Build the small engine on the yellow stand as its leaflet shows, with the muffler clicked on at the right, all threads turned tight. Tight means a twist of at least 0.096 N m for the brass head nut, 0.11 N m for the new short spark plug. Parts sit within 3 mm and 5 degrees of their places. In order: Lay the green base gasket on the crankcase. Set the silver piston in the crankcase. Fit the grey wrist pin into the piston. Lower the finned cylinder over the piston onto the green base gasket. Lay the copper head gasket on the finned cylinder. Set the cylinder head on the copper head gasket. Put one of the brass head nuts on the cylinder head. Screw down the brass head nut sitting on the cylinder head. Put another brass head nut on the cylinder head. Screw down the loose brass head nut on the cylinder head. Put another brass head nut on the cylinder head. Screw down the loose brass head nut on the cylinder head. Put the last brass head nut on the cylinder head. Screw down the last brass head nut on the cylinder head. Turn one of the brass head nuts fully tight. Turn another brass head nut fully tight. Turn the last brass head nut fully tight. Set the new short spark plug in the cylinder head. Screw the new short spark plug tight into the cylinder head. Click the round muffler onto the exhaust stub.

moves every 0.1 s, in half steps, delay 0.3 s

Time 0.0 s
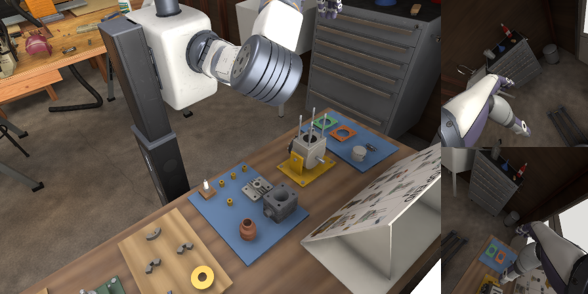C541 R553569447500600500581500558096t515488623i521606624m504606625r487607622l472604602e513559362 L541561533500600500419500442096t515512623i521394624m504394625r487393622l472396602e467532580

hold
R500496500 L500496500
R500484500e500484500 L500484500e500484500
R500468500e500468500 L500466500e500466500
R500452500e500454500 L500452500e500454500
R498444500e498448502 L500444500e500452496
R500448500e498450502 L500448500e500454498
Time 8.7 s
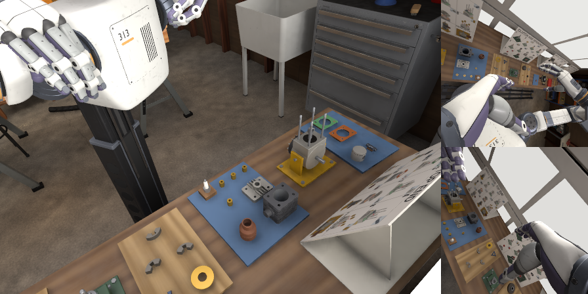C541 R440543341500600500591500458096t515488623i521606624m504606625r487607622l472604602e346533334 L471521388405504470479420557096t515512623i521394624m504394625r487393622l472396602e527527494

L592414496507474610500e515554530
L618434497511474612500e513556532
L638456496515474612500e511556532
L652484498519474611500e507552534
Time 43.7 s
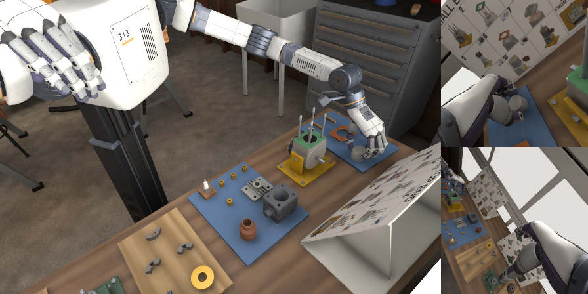C541 R440543341500600500591500458096t515488623i521606624m504606625r487607622l472604602e346533334 L590656409501600498448502586041t517479625i522425626m504423627r488413622l473412610e525599493

Li499506499m500505499
Li499506498m500505499
L500496500t500498499i499506498m500505499
L500472500i500506498
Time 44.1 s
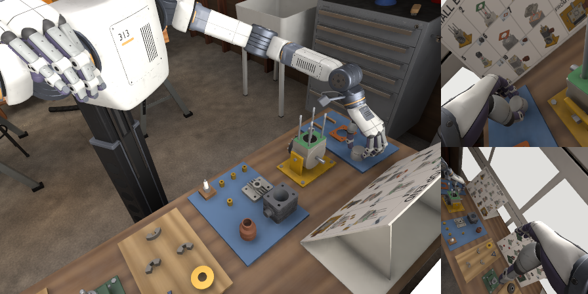C541 R440543341500600500591500458096t515488623i521606624m504606625r487607622l472604602e346533334 L590656409501600498448502586035t517480625i521431626m504429626r488413622l473412610e525599493

L498440500i500504499
L490410500t500493499i501503500
L482398500t500489499
L478392497e517456522
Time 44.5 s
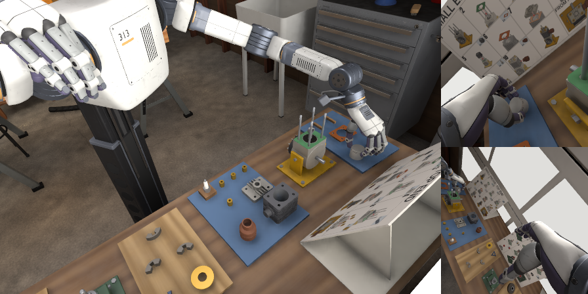C541 R440543341500600500591500458096t515488623i521606624m504606625r487607622l472604602e346533334 L590653409501600498448502586035t516483624i521434625m504433626r488413622l473412610e526597494

L476392497
L476394497t499498500i499503500
L476394497t499496499i498504499
L468398497t499494499i498505499
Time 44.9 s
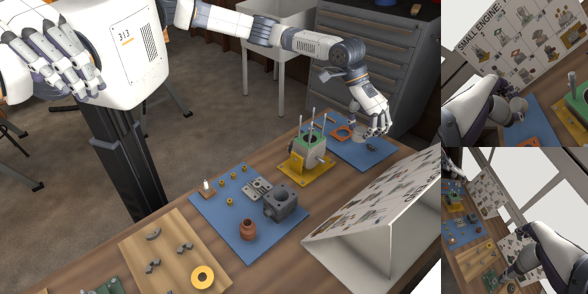C541 R440543342500600500591500458096t515488623i521606624m504606625r487607622l472604602e346533334 L585629409501600498448502586033t516481625i522433626m504431626r488413622l473412610e529589499

L454406497t499491499i499506499
L428436494t500489499i500506499
L408464492t500487498e499490522
L396492489e497500522
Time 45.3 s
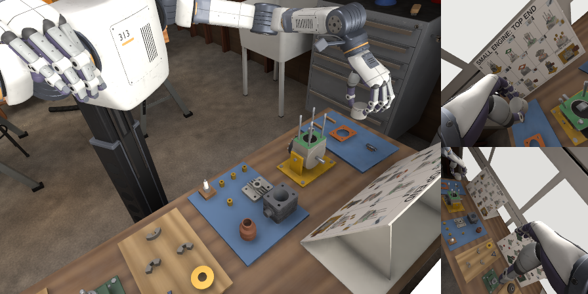C541 R440543341500600500591500458096t515488623i521606624m504606625r487607622l472604602e346533334 L580610408501600498448502586034t515482625i520433626m503432626r488413622l473412610e531582501

L400504491
L414512492
L438510494
L466506497
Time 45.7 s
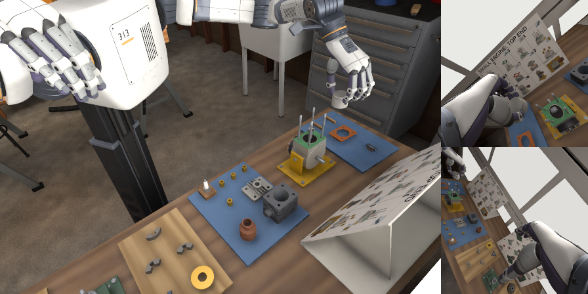C541 R440543341500600500591500458096t515488623i521606624m504606625r487607622l472604602e346533334 L561604406501600498448502586033t514480625i521433626m503431626r488413622l473412610e531581506

hold
hold
hold
L500520498500500504500
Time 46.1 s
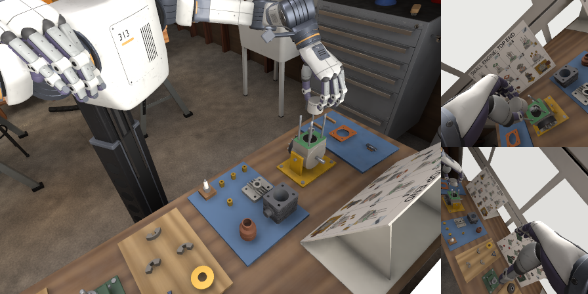C541 R440543341500600500591500458096t515488623i521606624m504606625r487607622l472604602e346533334 L550606405501600498448502586033t514480625i521433626m503431626r488413622l473412610e530583506

L500540496500500506500
L500550496500500506500
L500544496500500504500
L498542498
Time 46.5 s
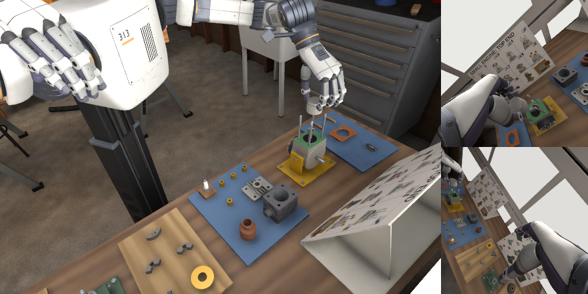C541 R440543341500600500591500458096t515488623i521606624m504606625r487607622l472604602e346533334 L550608405499600498448501586033t514480625i521433626m503431626r488413622l473412610e530585506

L498536500
L500532500
L500526500
L500524500
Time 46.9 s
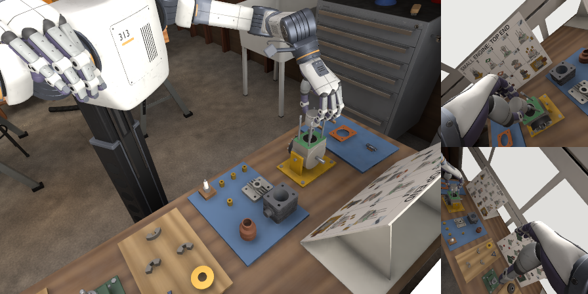C541 R440543341500600500591500458096t515488623i521606624m504606625r487607622l472604602e346533334 L550617405497600498448500586033t514480625i521433626m503431626r488413622l473412610e528589506

L500522500t499498500i501503499
L500524500t498497499
L500522500t498495499i501505499
L500516500t499492498i500506498
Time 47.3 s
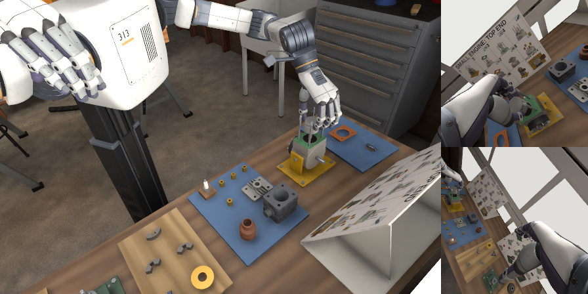C541 R440543342500600500591500458096t515488623i521606624m504606625r487607622l472604602e346533334 L550623405497600498448500586033t516480625i521433626m503431626r488413622l473412610e527591507

Lt499490498
Lt499488498i499506498
hold
Lt499498500i499501500m500502499
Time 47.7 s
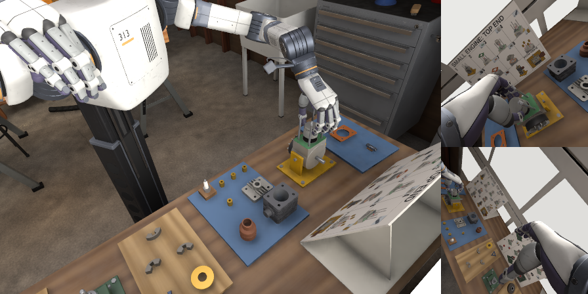C541 R440543341500600500591500458096t515488623i521606624m504606625r487607622l472604602e346533334 L550626405497600498448500586033t515481624i522434626m503432626r488413622l473412610e527593507

Lt499500500i500501500m500501500
Lt500501500i501499500m500499500r500499500l500499500
Lt500503500i501497500m500497500r500496500l500497499
Lt500505500i500495500m500495500r500494500l500495498
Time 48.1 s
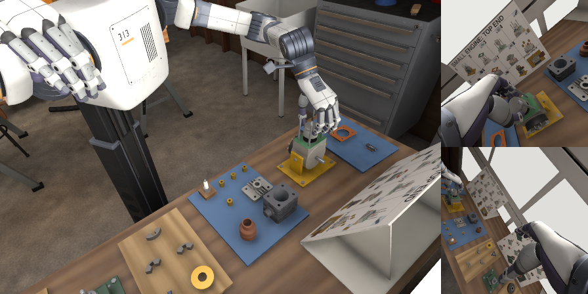C541 R440543341500600500591500458096t515488623i521606624m504606625r487607622l472604602e346533334 L550626405497600498448500586035t515482624i522433626m503431626r488413622l473412610e527593507

Lt500510500i500486500m500488500r500492500l500494498
Lt500505500i499489500r500498500l499495498
Lt500501500m501494499r500503500l499499500
Lt500498500r500507500l500504501
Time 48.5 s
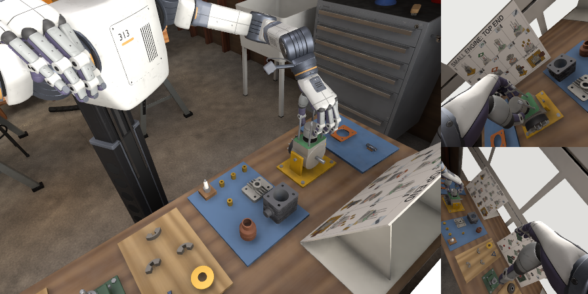C541 R440543342500600500591500458096t515488623i521606624m504606625r487607622l472604602e346533334 L550626405497600498448500586047t515487624i522426626m503424626r488407622l473410609e527593507

Lr500508500l499503500
Lr500508500l500504500
hold
Ll500503500
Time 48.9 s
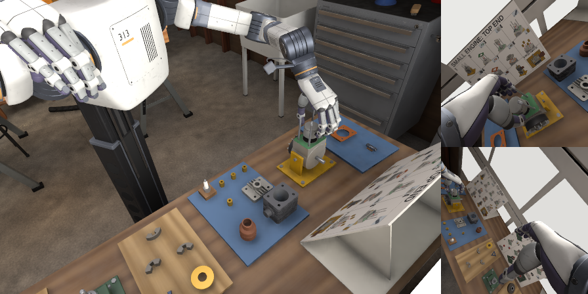C541 R440543341500600500591500458096t515488623i521606624m504606625r487607622l472604602e346533334 L550626405497600498448500586054t515488624i521419626m504419625r488413622l472412609e527593507

hold
hold
L500480500
L500458500
L500442500
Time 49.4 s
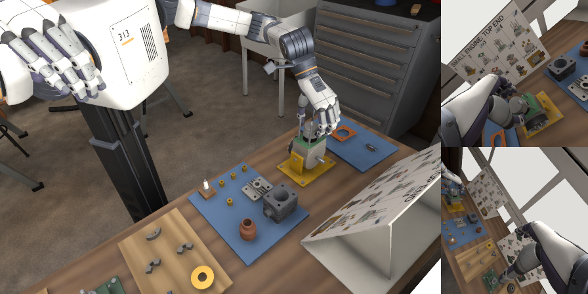C541 R440543341500600500591500458096t515488623i521606624m504606625r487607622l472604602e346533334 L550626405497600498448500586054t515488624i521419626m504418625r488418622l472416609e527593507

L500442500e512468496
L500448500
L500460500
L500476500
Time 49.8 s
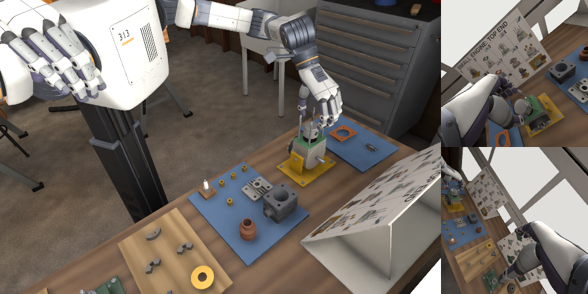C541 R440543341500600500591500458096t515488623i521606624m504606625r487607622l472604602e346533334 L550616405497600498448500586054t515488624i521419626m504418625r488418622l472416609e529588506

hold
hold
hold
Li500498500m500501500
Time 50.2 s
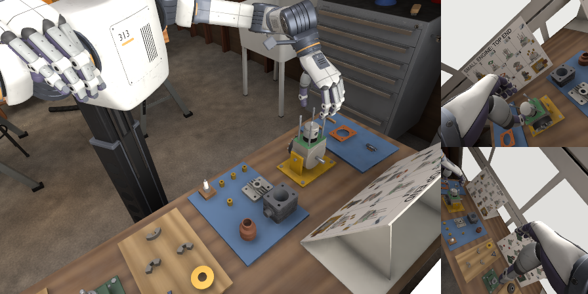C541 R440543341500600500591500458096t515488623i521606624m504606625r487607622l472604602e346533334 L550611405497600498448500586054t515488624i521419626m504418625r488418622l472416609e530585506

Lt500505501i498492501m500510497r500506498l501502500
Lt500514501i496484501m501529480r500524488l502517499
Lt500520499i495480498m502534461r502540465l505536486
Lt500518498i496485497m502523457r502532452l507542462
Lm501509472r502515463l504525455
Lm500501490l502507471
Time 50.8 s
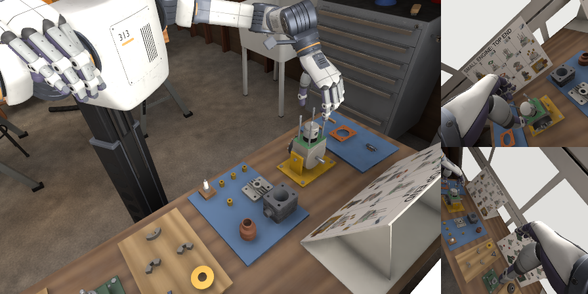C541 R440543341500600500591500458096t515488623i521606624m504606625r487607622l472604602e346533334 L550611405497600498448500586062t515501625i517402626m505448603r488446607l475437606e530585506

Lm500500496
Lm500500498r500500498l501500498
Lr500500498l500500498
Lr500500498
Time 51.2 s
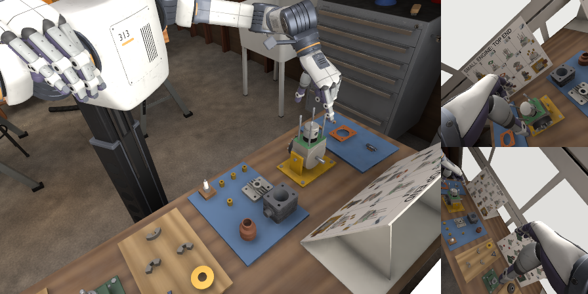C541 R440543341500600500591500458096t515488623i521606624m504606625r487607622l472604602e346533334 L550611405497600498448500586072t515512623i515394624m506456575r490461570l479462563e530585506

Lr500500498l500500498
hold
Lr500499499l500499499
Lr500499499
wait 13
L514490504496488502500t500488502i500512502
L530482509492474504500t500484502i500517502
L546484517486462504500t500486501i500515501
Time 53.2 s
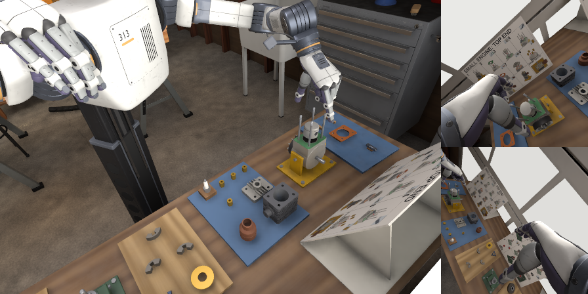C541 R440543341500600500591500458096t515488623i521606624m504606625r487607622l472604602e346533334 L550611405497600498448500585071t515512623i515395624m506456574r490460566l479461560e530585506

L555494521484452504500t500491500i500511500
L561502524482448504500t500491500i500510500
L561502522482446504500t500490500i500511500
L561502522482446504500t500491500i500511500
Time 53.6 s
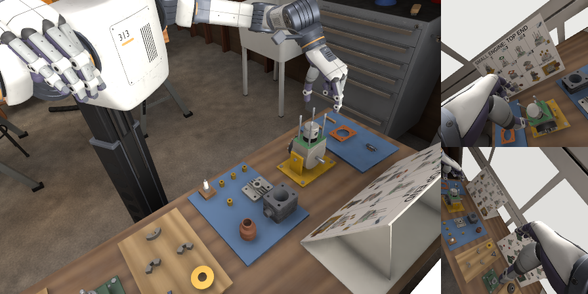C541 R440543342500600500591500458096t515488623i521606624m504606625r487607622l472604602e346533334 L560608408496599487426506567043t515494625i515415626m506456574r490460566l479461560e529586509

L561506522484448504500t500492500i500512500
L560514520484448504500t500492500i500506500
L560528520482448504500t500490499i500506499e494518496
L560546520482446504500t500499499i500504499
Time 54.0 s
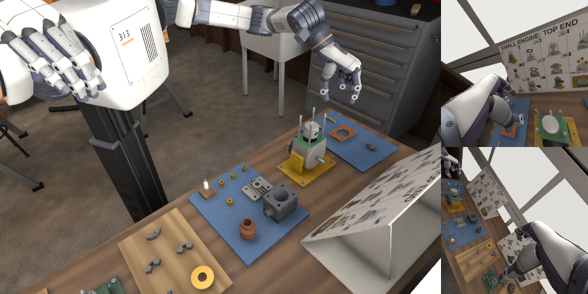C541 R440543341500600500591500458096t515488623i521606624m504606625r487607622l472604602e346533334 L573609412501597474406510533025t515483625i515429626m506456574r490460566l479461560e528589510

L559566522482448504500t500497499i500509499m500500498r500500498l500500498
L554582517484450504500t500496500i499501500m500500501r499500500l500500499
L550590517486454504500t500496500m500500501r500500501
L544596513486458504500t500497500r500500501l500500501
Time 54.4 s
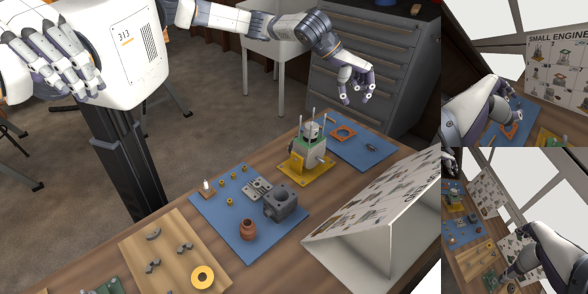C541 R440543342500600500591500458096t515488623i521606624m504606625r487607622l472604602e346533334 L584617415508593464400509500017t515478624i516434625m506456574r490460566l479461560e526595509

L542598515488462502500i500504499m500500499l501500500e483538476
L540596513488462502500t500501500i500499500m500500499l501500500e483534470
L540590513488464502500t500496499i500503499r500500499e483532464
L532578511490470502500t501493499i501505499m500500497r500500497l500500497e485528466
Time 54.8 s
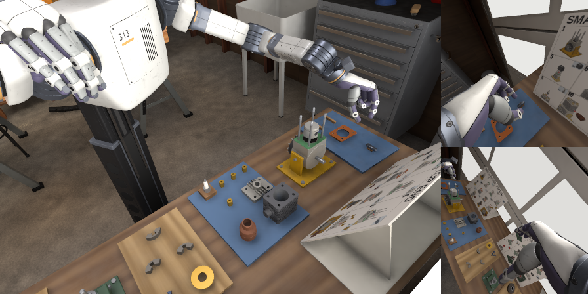C541 R440543341500600500591500458096t515488623i521606624m504606625r487607622l472604602e346533334 L595639419519589459406504466012t515474624i515436625m506457574r490460566l479461559e522604504

L524558509492478502500
L512530504496488500500t500496499m500500497r500500497
Lt499505501i499494501m500500502r500500502l500500502
Lr500500502l500500502
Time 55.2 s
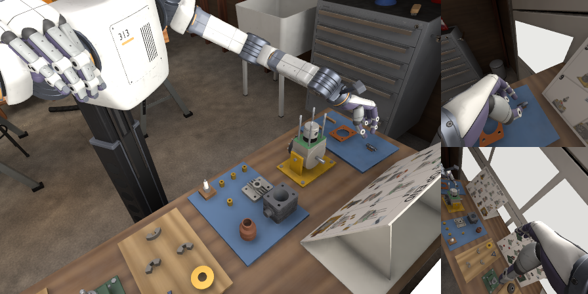C541 R440543341500600500591500458096t515488623i521606624m504606625r487607622l472604602e346533334 L601652421525587457414500450005t516468623i516439624m506457571r490460564l479461557e519609497

Li499495501r500500502
L502502500t500500501m500500502r500500501l500500501
L504516498t500495499i500503499m500500501
L506528496t500498500i500502500
